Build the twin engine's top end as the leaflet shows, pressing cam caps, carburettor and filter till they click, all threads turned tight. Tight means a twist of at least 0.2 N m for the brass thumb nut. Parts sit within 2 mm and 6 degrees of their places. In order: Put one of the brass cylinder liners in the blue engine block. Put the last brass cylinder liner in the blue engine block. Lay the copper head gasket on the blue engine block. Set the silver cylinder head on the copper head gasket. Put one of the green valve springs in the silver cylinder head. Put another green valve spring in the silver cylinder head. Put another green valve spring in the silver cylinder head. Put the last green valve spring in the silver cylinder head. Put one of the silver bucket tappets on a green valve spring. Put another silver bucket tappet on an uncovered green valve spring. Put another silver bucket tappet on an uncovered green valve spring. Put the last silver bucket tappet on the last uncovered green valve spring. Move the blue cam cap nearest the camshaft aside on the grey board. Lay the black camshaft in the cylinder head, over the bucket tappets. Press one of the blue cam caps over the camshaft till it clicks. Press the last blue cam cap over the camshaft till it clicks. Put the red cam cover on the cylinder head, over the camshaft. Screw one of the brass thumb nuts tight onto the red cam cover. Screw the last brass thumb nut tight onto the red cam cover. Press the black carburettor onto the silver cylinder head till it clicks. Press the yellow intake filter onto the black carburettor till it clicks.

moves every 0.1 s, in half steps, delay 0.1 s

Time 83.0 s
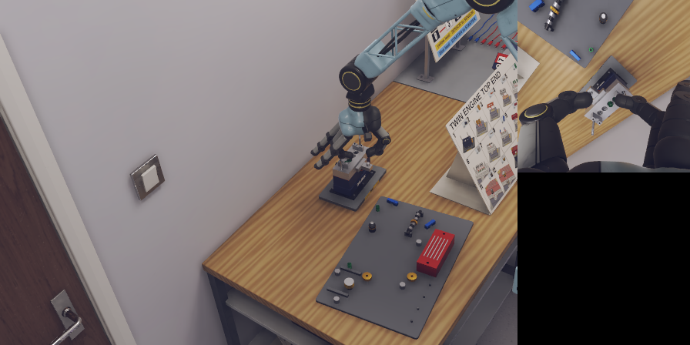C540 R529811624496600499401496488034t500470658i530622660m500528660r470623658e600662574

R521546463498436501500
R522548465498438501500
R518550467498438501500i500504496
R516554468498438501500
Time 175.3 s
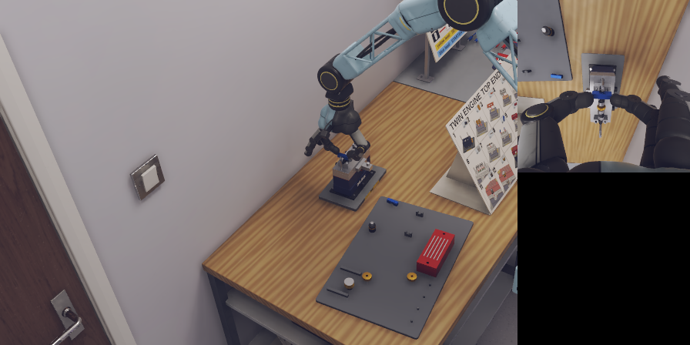C540 R517813632498600500418499558026t500471658i530598676m500520661r470594677e588672576

R500510500
R500508500
R500504500
R500504500
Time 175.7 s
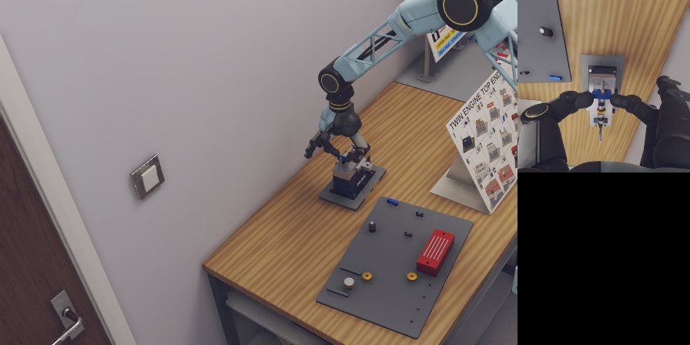C540 R517815632497600499418498558026t500471658i530598676m500520661r470594677e588672577

R500506500
R500506500
R500506500
R500506500
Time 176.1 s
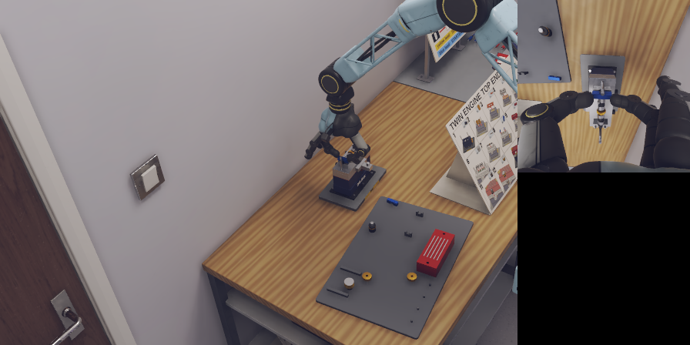C540 R517816632497600499418498558026t500471658i530598676m500520661r470594677e587673577

R500506500
R500506500
R500506500
R500508500
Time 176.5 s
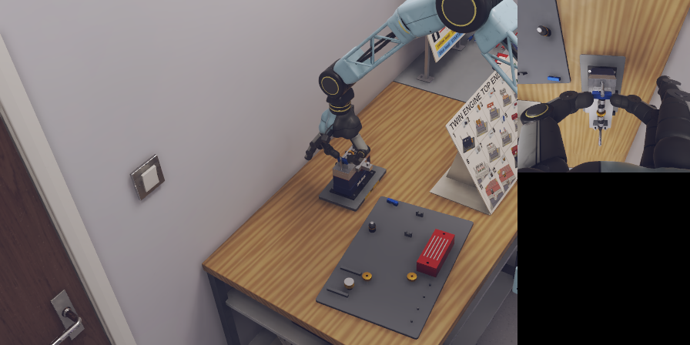C540 R517817632497600499418498558026t500471658i530598676m500520660r470594677e587673577

R500512500
R500512500
R500500500
hold
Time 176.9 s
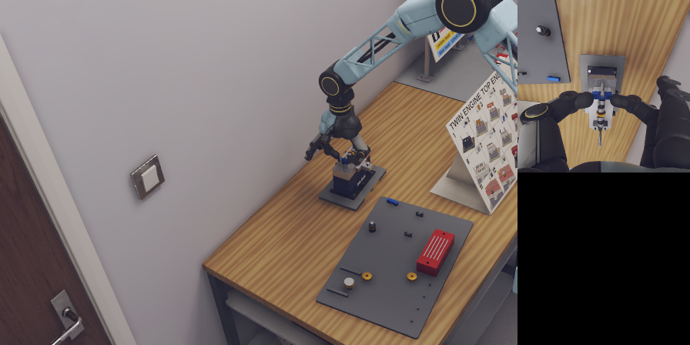C540 R517817632497600499418498558026t500471658i530598676m500521660r470594677e587674577

hold
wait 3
Ri500500499
Rt500503499m500496498
R500500500t500499500i500501500m500499500
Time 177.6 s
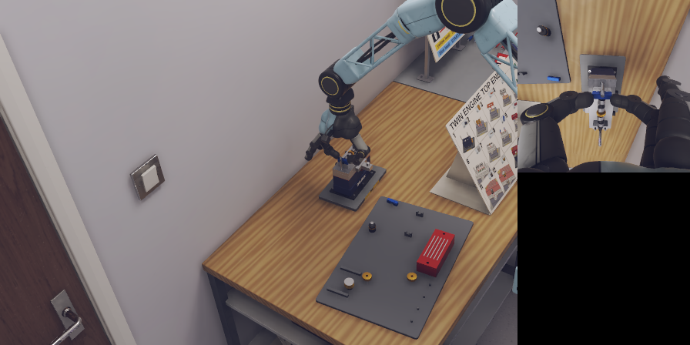C540 R517817632497600499418498558026t500471658i530598676m500521660r470594677e587674577

R500498500i500501500m500501500
R500496500
R500488500t500498500m500502500
R500480500t500497500i500510495m500506500r500511494
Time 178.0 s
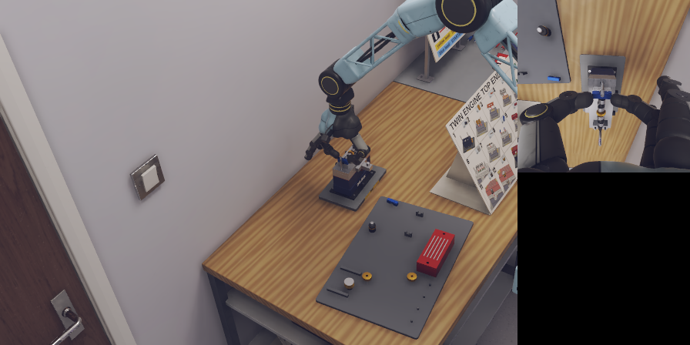C540 R517817632497600499418498558027t500471658i530598675m500521661r470594677e587673577

R502468499t500494500i500516490m500509500r500517491
R505462497t500492502i500518488m500511499r500517490
R512462493500492500500t500490508i500511491m500511504r500516489
R519466489500482500500t500492509i500509493m500510507r500514489
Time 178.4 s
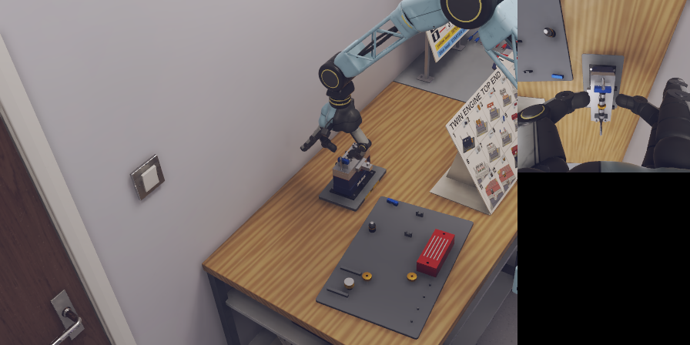C540 R517810632497600500418498557043t500464659i530613666m500531660r470611667e589670575

R527474487500462500500t500496505r500511492
R531482485500444500500t500500501i500505496r500506495
R533490481502434499500t500500499i500505496
R535496480502434499500t500500499i500505496r500501499
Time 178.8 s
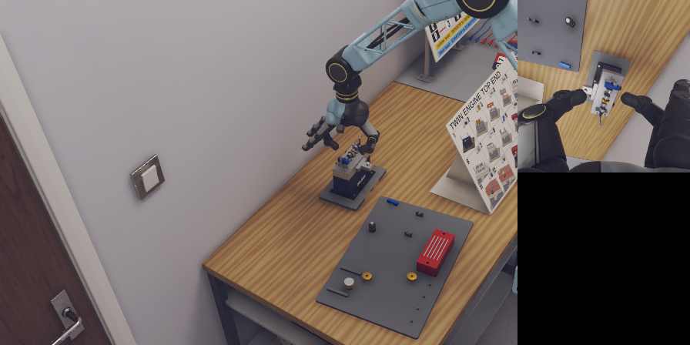C540 R522806629497600499405497531057t500459666i530620662m500540667r470624658e596665575

R535502480502434499500t500500498i500505496
R536506482500434500500t500500499
R534512483500434500500
R534512483502434499500
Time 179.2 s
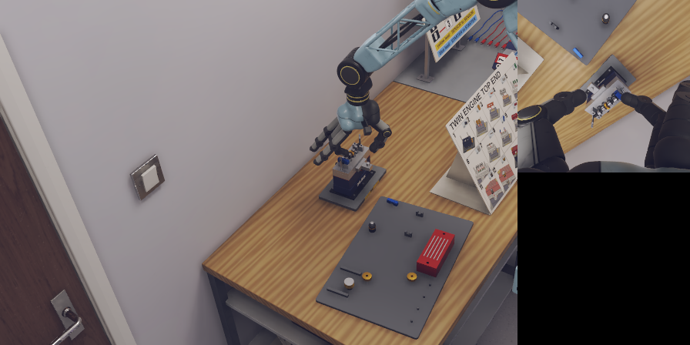C540 R530806625497600500401497484058t500459665i530623658m500540667r470624657e603662577

R533516481502434499500i500502498
R531518482502434499500
R530522483499434498500
R528522484499434498500i500503497
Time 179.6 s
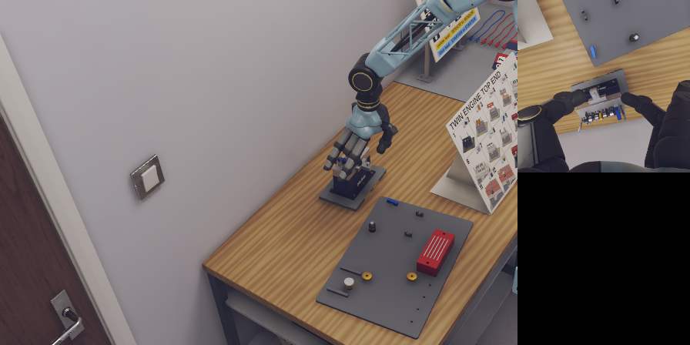C540 R536810622498600500419498441058t500459665i530623659m500540667r470624657e610661580

R526526485500434500500
R526528485500434500500
R526530485500434500500
R524530486500434500500
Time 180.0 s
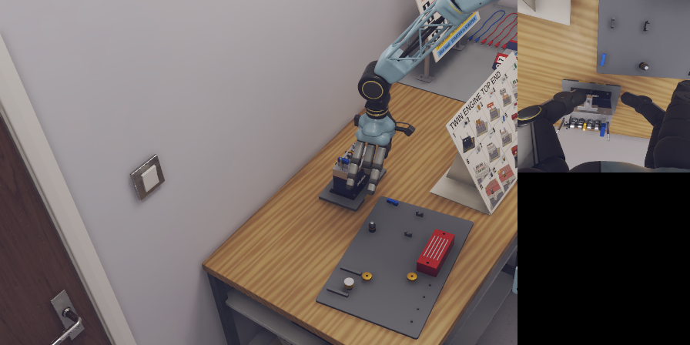C540 R541815619499600499455499411058t500459665i530623659m500540667r470624657e615663585

R522530490502434499500
R519532489502434499500
R517536490500434500500
R516536491500436500500
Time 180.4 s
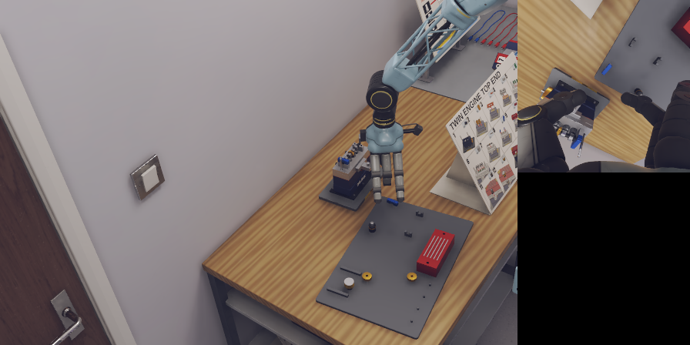C540 R546821616500600500500500400058t500459665i530623659m500540667r470624657e618666590

R514536492500436500500
R511538491500434500500
R510538494500434500500
R509538495500436500500
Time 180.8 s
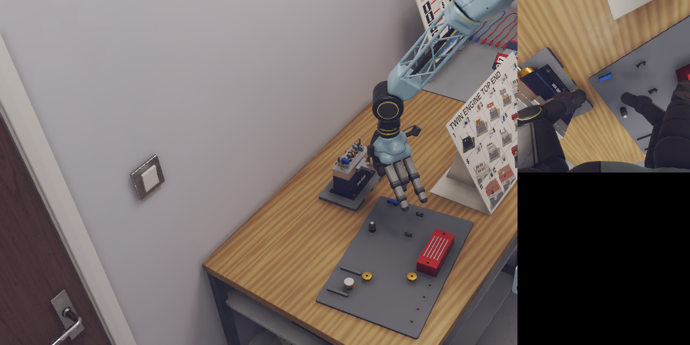C540 R548829615500600500545500411058t500459665i530623659m500540667r470624657e621671597

R507536496500444500500
R505534497500456500500
R503530498500474500500
R502526499501488502500
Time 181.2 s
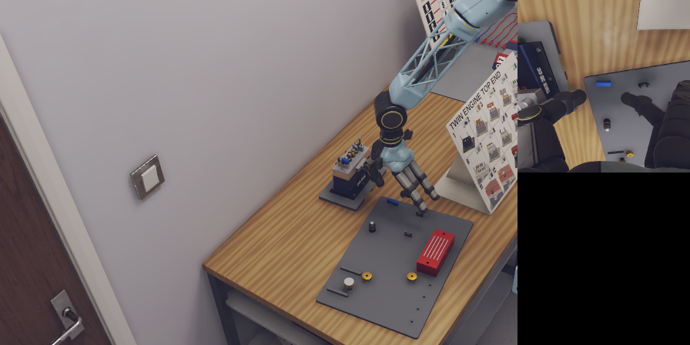C540 R550836614500600499574499433058t500459665i530623659m500540667r470624657e623678603

R499518498
R500510500500500500500
hold
R501502502
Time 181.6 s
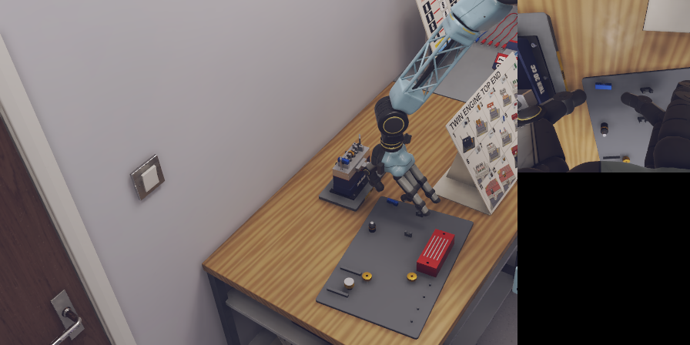C540 R550839614500600500576500435058t500459665i530623659m500540667r470624657e622680604

Rt500500501
hold
hold
R500512500t500504495i500502498m500496495
R503522501t500505492m500495493
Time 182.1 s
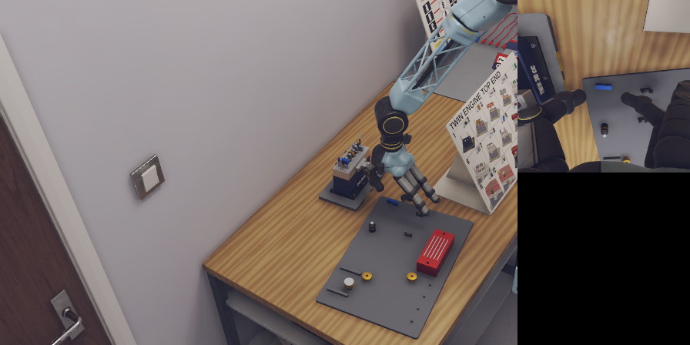C540 R550839614500600500576500435058t500458666i530623659m500540667r470624657e621680604

R501532502m500495494
R502534503m500496497
R502532503t500501499m500496499
R502524503m500495500
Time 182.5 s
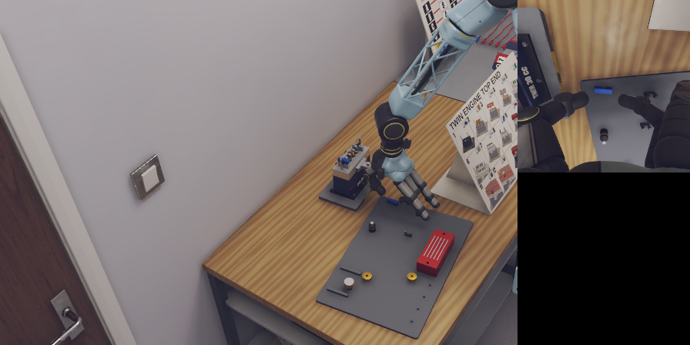C540 R550844614500600501577501436046t500464658i530621660m500534660r470624657e618683605

R501514502t500502501m500495500
R500508500t500503501m500495500
Rm500495500
Rt500504500m500495500
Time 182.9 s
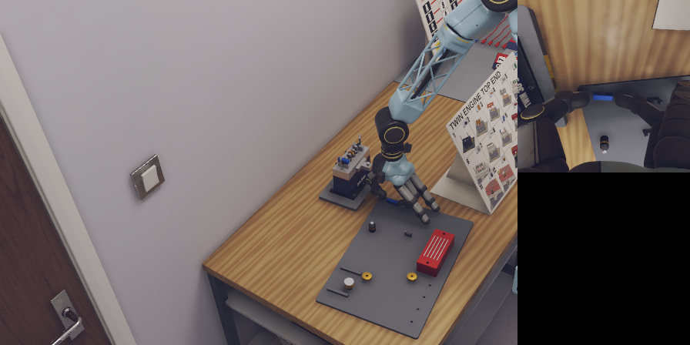C540 R550848615500600500576500435039t500465658i530621660m500528660r470624657e617686607

Rt500506500m500495500
Rm500495500
Rt500505500m500495500
Rt500500499m500498499
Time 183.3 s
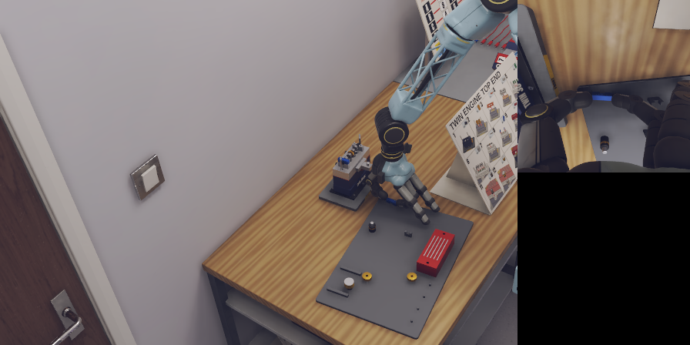C540 R550848615500600500576500435029t500470658i530621660m500522660r470624657e617686607

Rt500501498i500501499m500496497r500497503
Rt500502498i500498501m500495497r500493506
Rt500504499i500497503m500494498r500493506
Ri500497502m500495499r500493505
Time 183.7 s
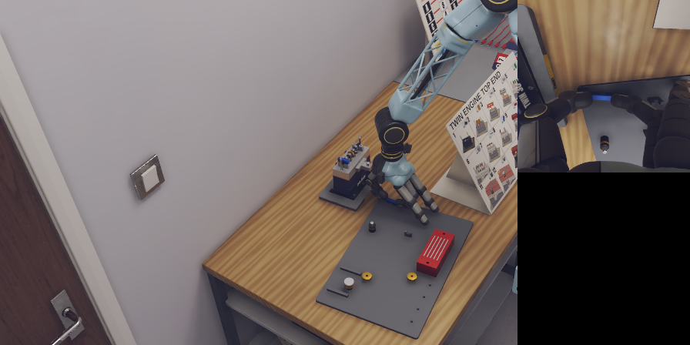C540 R550848614500600500576500435027t500470658i530618663m500521659r470620661e617686607

Rr500494505
R500496500i500498501r500494504
R500488500i500495503
R500474500500502500500t500504499i500494504m500494498r500499501
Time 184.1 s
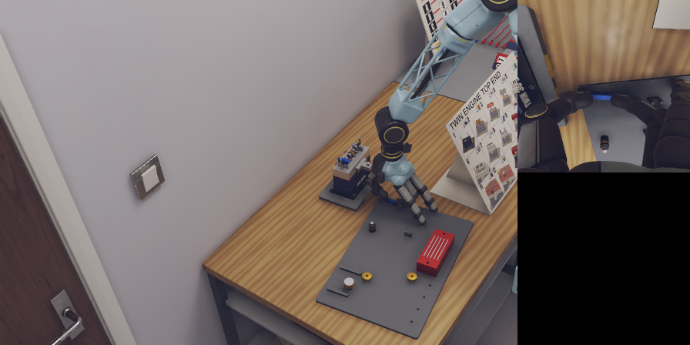C540 R550848615500600500576500435026t500471658i530615665m500521660r470612667e618686607

R500456500500506500500t500505499i500493504m500494498r500496502
R499446503500518500500t500505498i500493504m500493497
R498444505500534500500t500505498i500493504m500492497r500497502
R498448508500550500500t500505497i500494504m500490495r500493504e511464475
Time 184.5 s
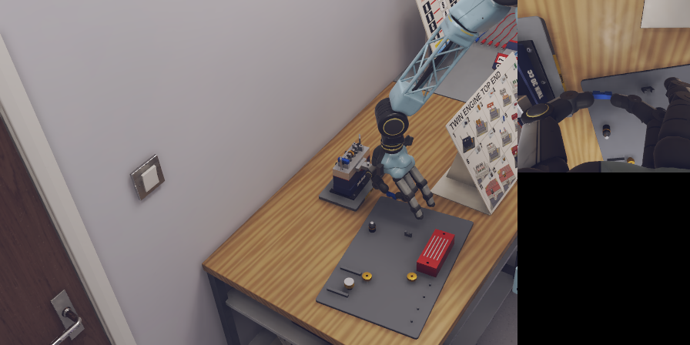C540 R550839614500600500571500429026t500472658i530606670m500521661r470607670e620680604

R496450509499562498500i500493504r500492505
R498454508499566498500i500493504
R495454507500566500500i500494503r500495502
R496456509500566500500
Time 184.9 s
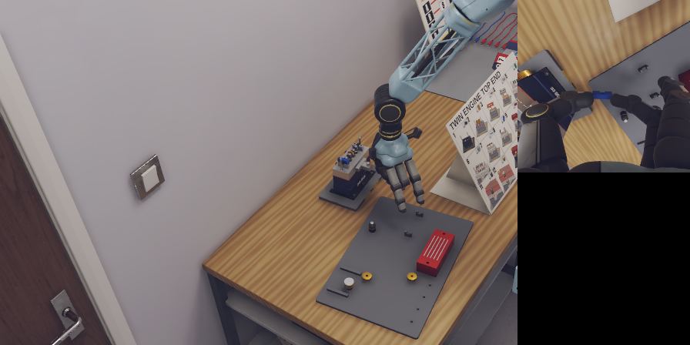C540 R549829616500600500535500407026t500472658i530598675m500521660r470600674e621673598

R495454512500566500500i500497501m500491496r500497501
R492456514499566498500r500497501
R491456517500566500500
R487458518500564500500
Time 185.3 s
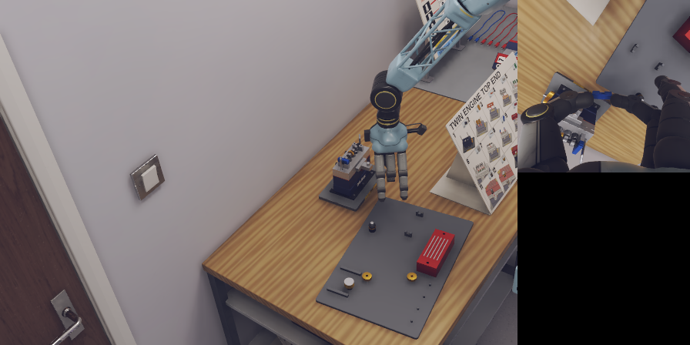C540 R548820618500600500489500401026t500472658i530595676m500521660r470596675e620666591

R488460520500564500500
R486462524500564500500
R485464527500564500500
R484466529499566498500
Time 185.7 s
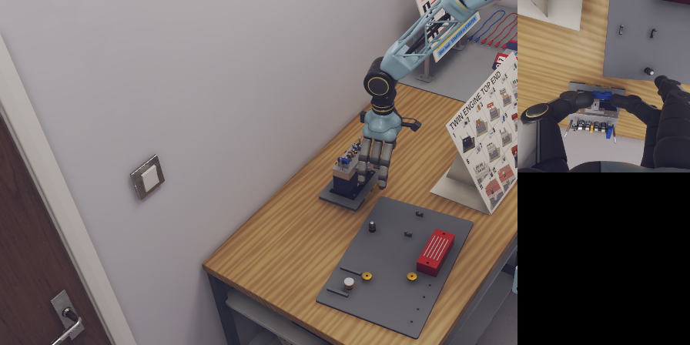C540 R545812623500600500447500415026t500472658i530595676m500521660r470595676e618662585

R483470530500566500500
R480474534500564500500
R478478535500564500500
R478482538500564500500
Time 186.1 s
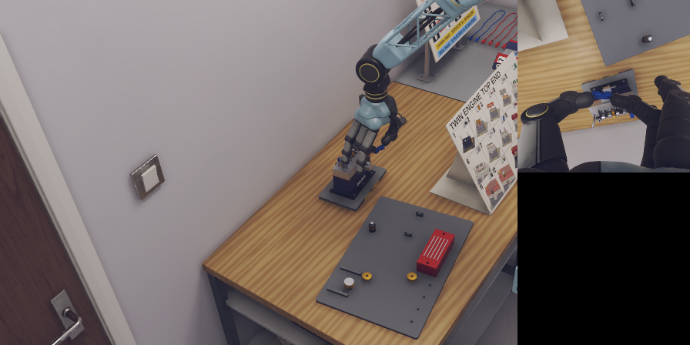C540 R542806629500600500415500448026t500472658i530595676m500521660r470595676e614660581

R478488538502566499500
R477492540502566499500
R477498540500566500500
R477502540500564500500
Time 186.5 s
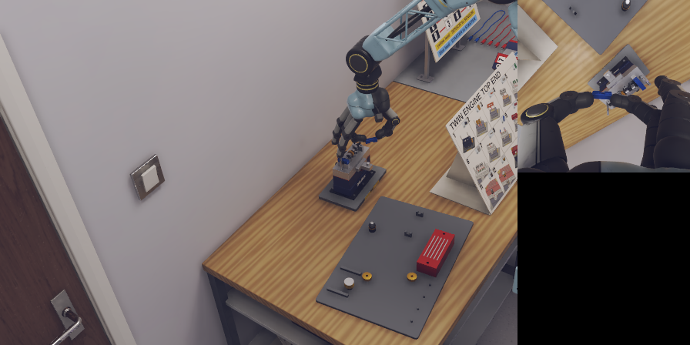C540 R537804637500600500400500492026t500472658i530595676m500521660r470595676e608662580

R477506540500564500500
R476510539502564499500
R478516538503566501500
R481522531503554501500
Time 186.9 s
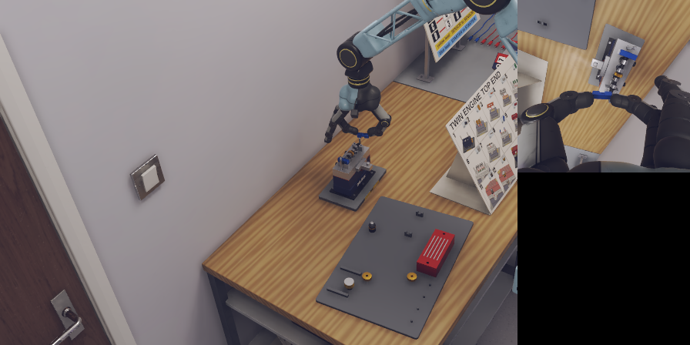C540 R532806645500600500407501537026t500472658i530595676m500521660r470595676e600667581

R485522527501536502500
R490520519500516500500
R494516510
R497510504
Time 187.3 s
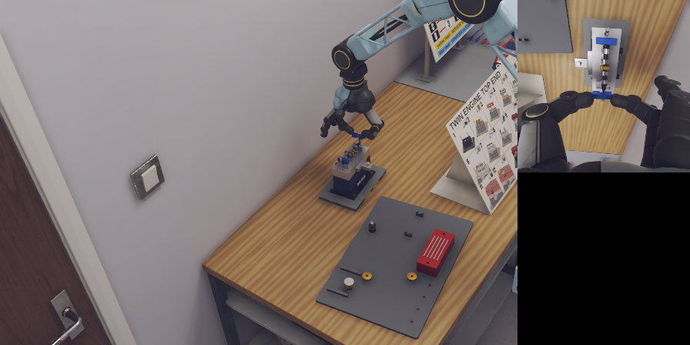C540 R529810650500600500418500557026t500472658i530595676m500521660r470595676e595672583

hold
hold
R502500499
R500500500500502500500
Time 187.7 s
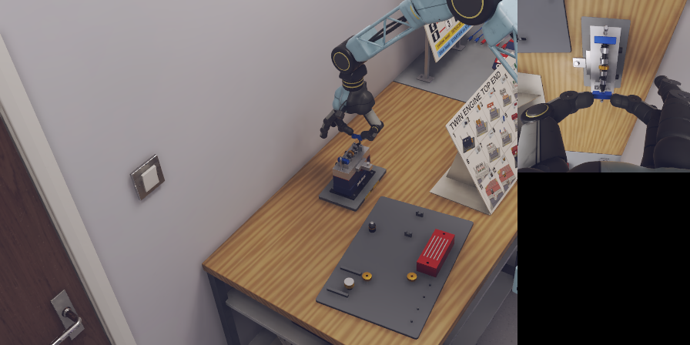C540 R529811650500600500418500557026t500472658i530595676m500521660r470595676e594673583

R500500500
hold
hold
R500502500
R500506500501500502500
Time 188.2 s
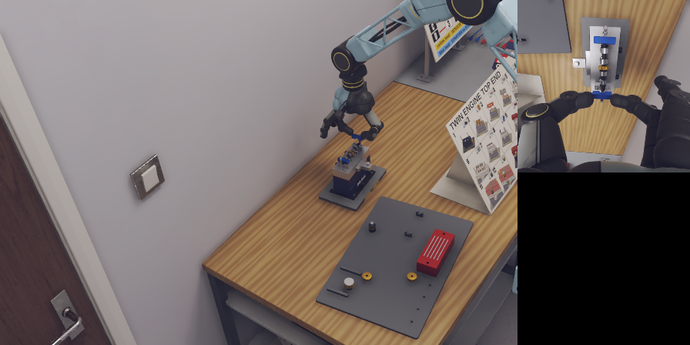C540 R529811650500600500418500557026t500472658i530595676m500521660r470595676e594673583

R500508500499500503500
R501508502
R502508503499500503500
R501510502499500503500
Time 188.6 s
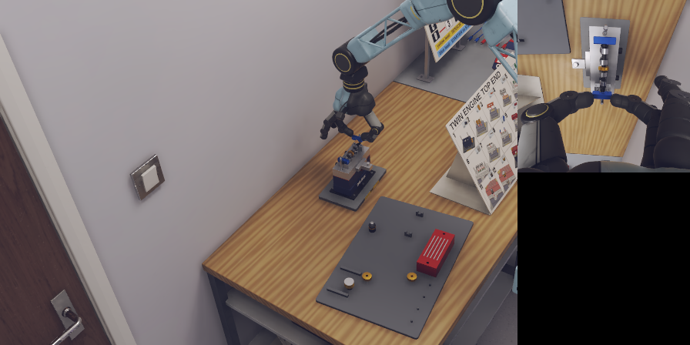C540 R529812650499600500418499558026t500472658i530595676m500521660r470595676e594674584

R500510500
R500510500
R500510500
R500508500
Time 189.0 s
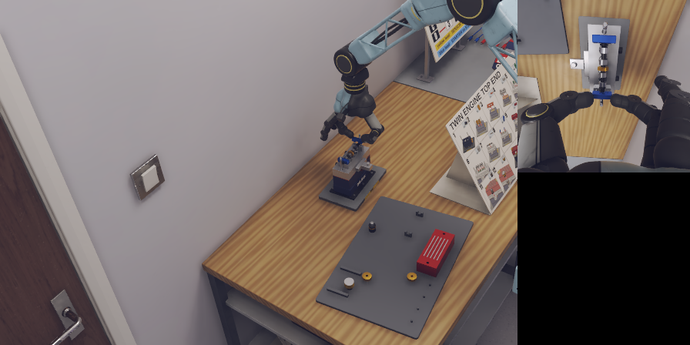C540 R529814650498600499418499558026t500472658i530595676m500521660r470595676e595675585

R500506500
R500506500
R500504500
R500506500
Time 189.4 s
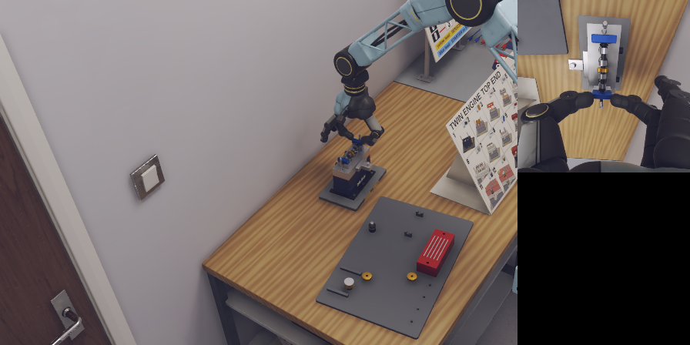C540 R529816650498600499418499558026t500472658i530595676m500521660r470595676e594675586

R500506500
R500506500
R500510500
R499512498
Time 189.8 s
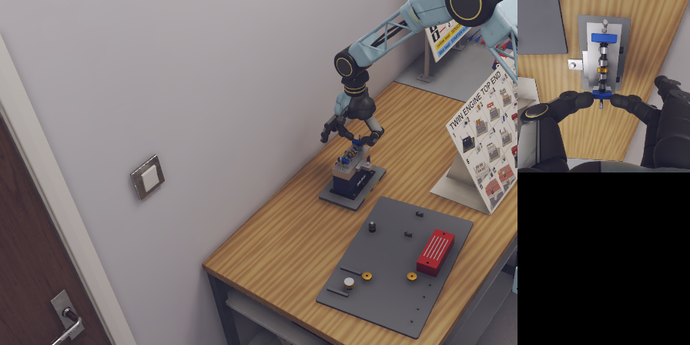C540 R529816651498600499418499558026t500471658i530595676m500521660r470595676e594676586

R499512498
R500500500
hold
hold
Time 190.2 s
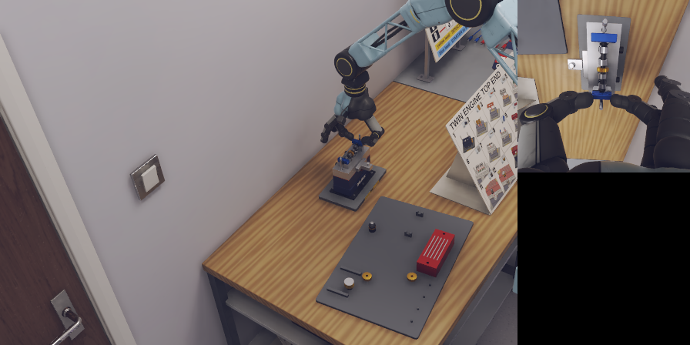C540 R529816651498600499418499558026t500471658i530595676m500520660r470595676e594676586

hold
hold
hold
R499502498
R499504498
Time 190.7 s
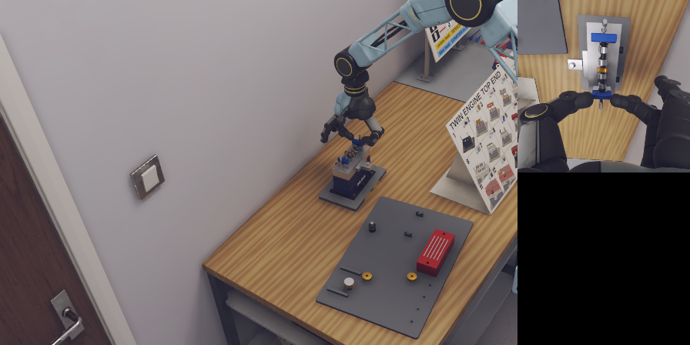C540 R529816651498600499418499558026t500471658i530595676m500520660r470595676e594676586

hold
R499506498
hold
hold
R499502498
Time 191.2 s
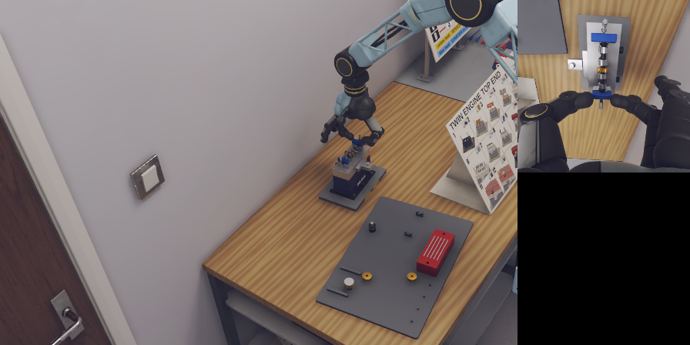C540 R529816651498600499418499558026t500471658i530595676m500520660r470595676e594676586

R500502500
hold
R501500497
hold
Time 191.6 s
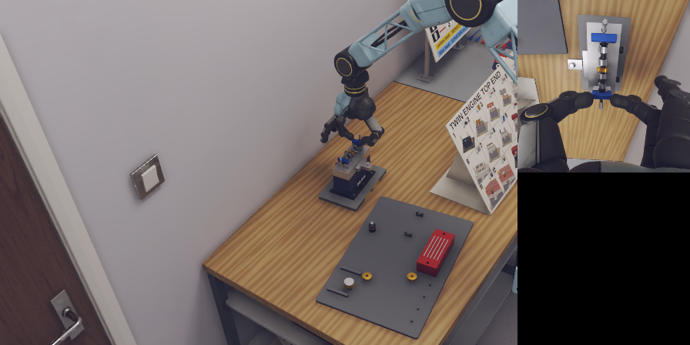C540 R529816651498600499418499558026t500471658i530595676m500520660r470595676e594676586

R502502499
R500504500
R500506500
hold
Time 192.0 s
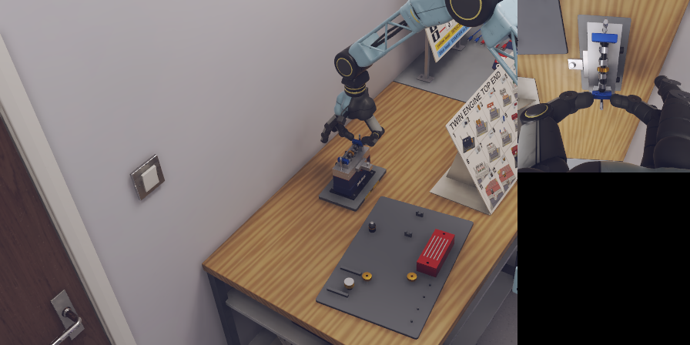C540 R529816650498600499418499558026t500471658i530595676m500521660r470595676e594676586

hold
R500502500
R499502498
hold
R496500500
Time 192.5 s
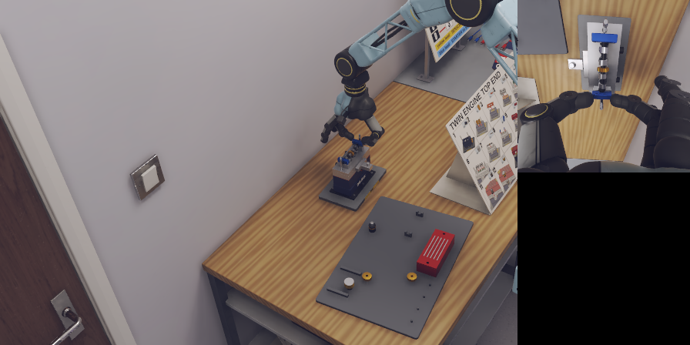C540 R529816650498600499418499558026t500471658i530595676m500521660r470595676e594676586

hold
R496502500
R497504499
R497506499
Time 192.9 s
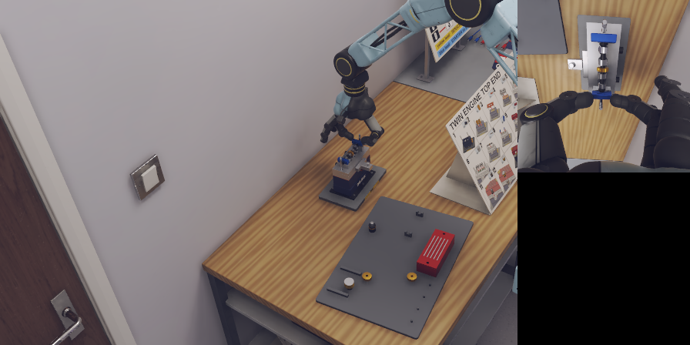C540 R529816651498600499418499558026t500471658i530595676m500520660r470595676e594676586

hold
hold
hold
R498506501
R500506500
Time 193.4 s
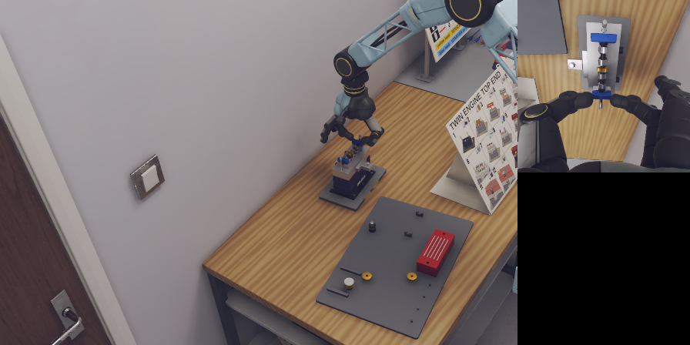C540 R529816651498600499418499557026t500471658i530595676m500520660r470595676e594676586

hold
hold
R500504500
R500506500
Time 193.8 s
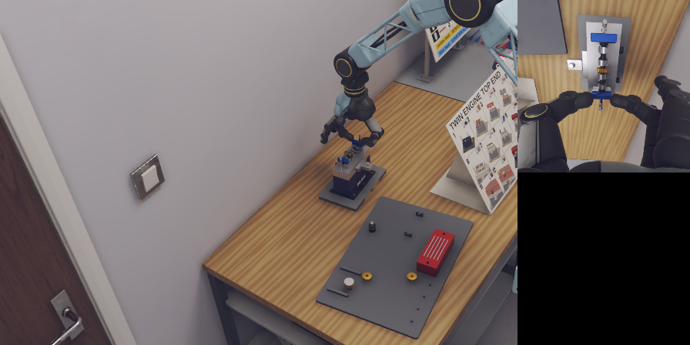C540 R529817650498600499418499557026t500471658i530595676m500520660r470595676e594676586

R500506500
R500508500
hold
R500510500499498498500
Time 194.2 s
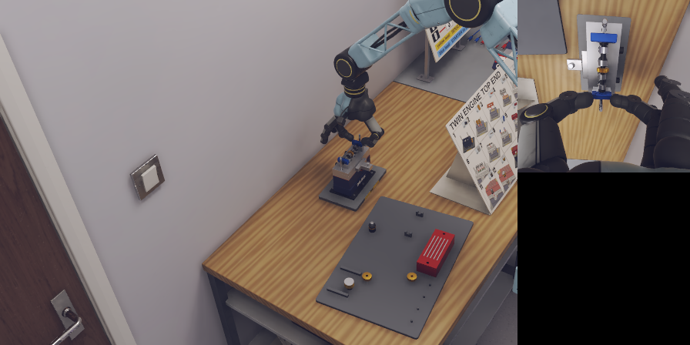C540 R529817651498600499418499558026t500471658i530595676m500520660r470595676e594676586

hold
R500510500
R500512500
R500510500499502498500
